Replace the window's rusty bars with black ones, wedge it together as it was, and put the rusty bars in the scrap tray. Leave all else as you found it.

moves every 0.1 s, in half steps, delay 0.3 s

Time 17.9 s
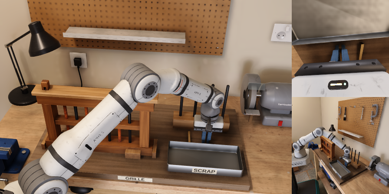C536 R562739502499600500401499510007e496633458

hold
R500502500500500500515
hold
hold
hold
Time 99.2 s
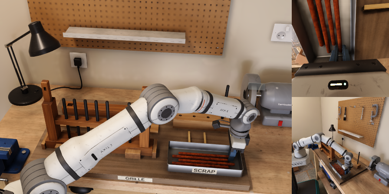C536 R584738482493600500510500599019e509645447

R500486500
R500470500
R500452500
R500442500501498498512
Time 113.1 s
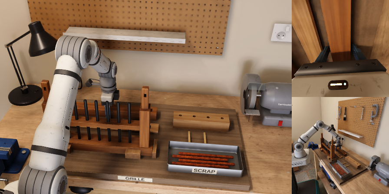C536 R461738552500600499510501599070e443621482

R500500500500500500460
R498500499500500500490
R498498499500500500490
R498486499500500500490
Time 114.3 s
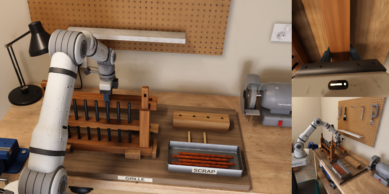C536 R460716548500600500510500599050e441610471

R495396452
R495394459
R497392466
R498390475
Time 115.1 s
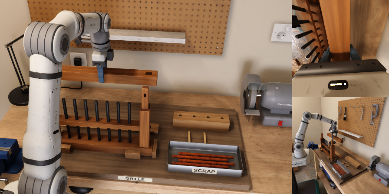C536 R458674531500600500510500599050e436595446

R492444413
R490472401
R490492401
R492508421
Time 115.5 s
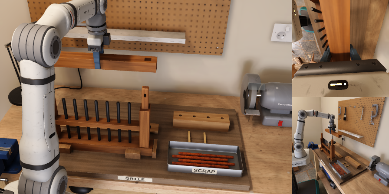C536 R457654517500600500510500600050e432590429

R493516445
R497522472
R500522487
R501514496
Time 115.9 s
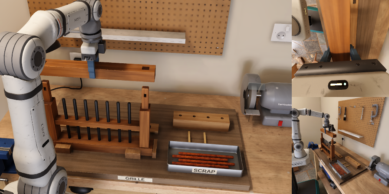C536 R455655501500600500510500600050e429588415

hold
hold
hold
R500504500
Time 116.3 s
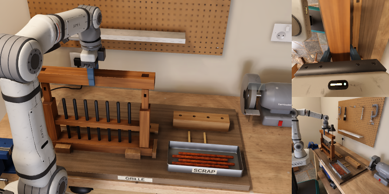C536 R455659499500600499510501599050e428588411

R499512502
R499518502
R500522500
R500536497
R499558502
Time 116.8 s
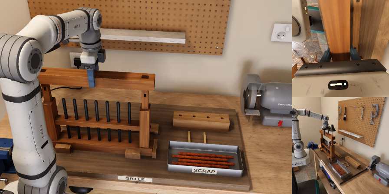C536 R455662499500600499510501599050e428588412

R499560502
R500556500
R499548502
R500536500
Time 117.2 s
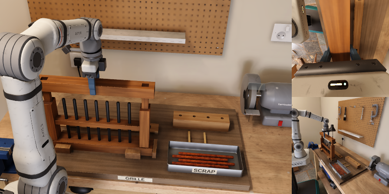C536 R455672499500600499510501599050e428588414

R500528500
R499522502
R500508500
R500500500
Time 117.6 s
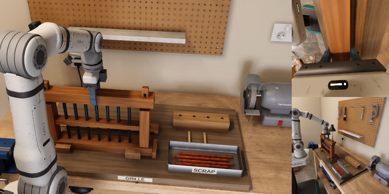C536 R455682499500600499510501599050e429588417

hold
hold
R500500500500500500512
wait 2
R500500500
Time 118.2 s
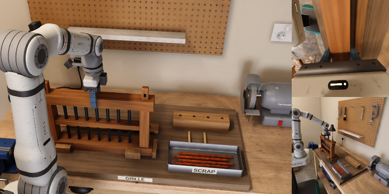C536 R455683499500600499510501599050e430588418

R500492500
R500480500
R499458502
R500436503
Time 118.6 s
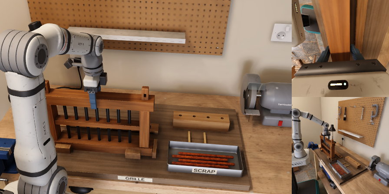C536 R455683499500600499510501599062e429588418

R502434520500500500516
R506448549
R508470579
R510486599
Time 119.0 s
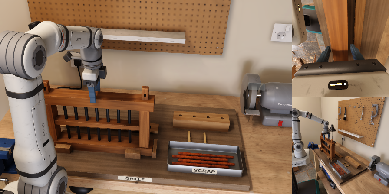C536 R455673499500600500510500599062e429588416

R510504599
R509530593
R508560572
R506588546
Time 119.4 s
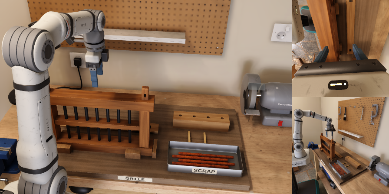C536 R457667517500600499510501599078e433591433

R502602523
R499608507
R500608500
R500608500
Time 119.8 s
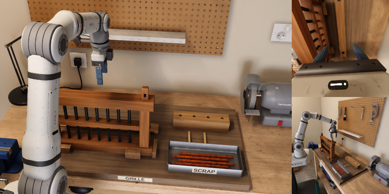C536 R458679530500600499510501599078e436595445

R500608500
R500610500
R500604500
R500596500
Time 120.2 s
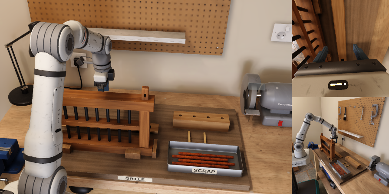C536 R458705531500600499510501599078e439600456

R500578497
R500554500
R500528500
hold
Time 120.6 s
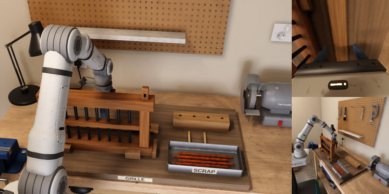C536 R458727531500600499510501599078e441607466

hold
hold
hold
R500512500
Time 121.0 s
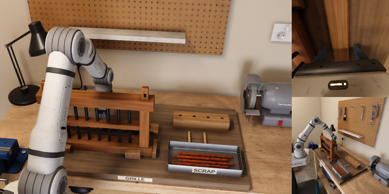C536 R458733531500600499510501599078e442608469

R500522497
R500528500
R500524500
R500516500
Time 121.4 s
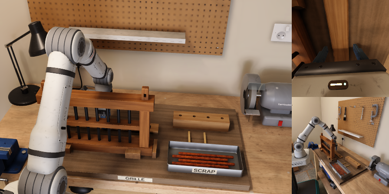C536 R458734531500600499510501599078e442609470

hold
hold
R500498500500500500460
R500498500500500500460
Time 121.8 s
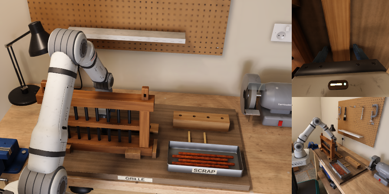C536 R458739531500600499510501599078e442611472

R500498500500500500460
R500500500500500500460
R500500500500500500460
R500500500500500500460
R500498500500500500490
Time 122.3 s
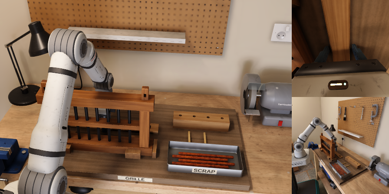C536 R458739531500600499510501599062e442611472

R500488500500500500490
R500470500500500500490
R500442497
R500418497
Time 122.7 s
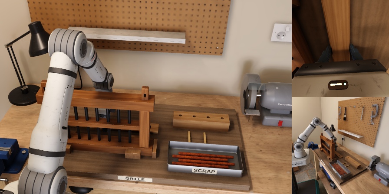C536 R458739531500600499510501599057e442611472

R500402497
R498394496
R498392496
R501392496
